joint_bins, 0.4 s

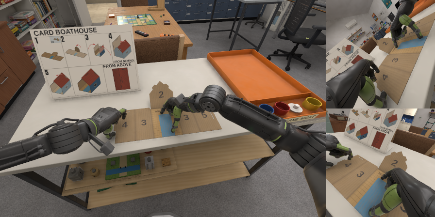R joints 55 39 -62 108 58 -59 48, 481 -33 14, -15 40 -91, 93 37 1, 64, tips 15 -9 123, 15 96 126, 6 44 74, -10 40 66, -21 39 60. L joints 57 63 -77 131 20 -50 58, 454 154 15, 33 -10 -94, -83 43 -34, 38, tips 12 -10 113, 15 -82 114, 6 -43 75, -10 -40 66, -22 -39 60. Torso joints 312. Base. Head -2 46. Camera 100 -2 481, 69 -3 -72, -4 -100 0

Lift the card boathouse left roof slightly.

128 128 128 128 128 128 128 130 128 129 129 128 129 127 128 128 128 128 128 128 128 128 128 144 128 125 133 141 120 127 99 130 127 128 128 128 128 128 128 128 128 128 128 128 128 128 128 128 128 128 128 128
